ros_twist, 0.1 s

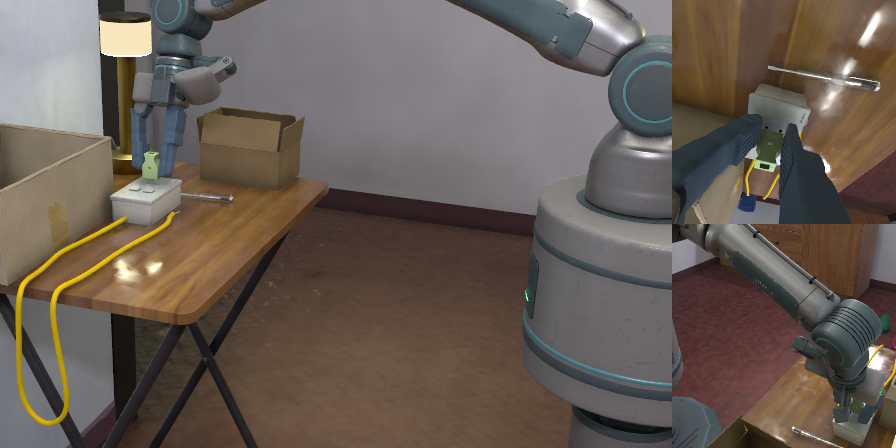R 759 51 65, -2 36 -93, -100 0 2, 26. Camera 105 1354 505, 25 -91 -34, -96 -28 4

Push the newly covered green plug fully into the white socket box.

twist: {linear: {x: 0.000, y: 0.000, z: 0.000}, angular: {x: 0.00, y: 0.00, z: 0.00}}
gripper: {position: 0.021}
